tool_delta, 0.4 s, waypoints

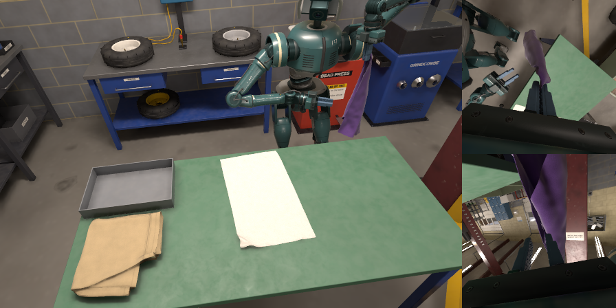R 473 846 1255, 95 -1 -32, 32 0 95, 25. L 582 600 1239, 4 99 -14, 45 -14 -88, 3. Base. Camera 1823, -3 69 73, 100 5 0

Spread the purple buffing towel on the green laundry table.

R500500500500500500500 L500500500500500500499 B500500500
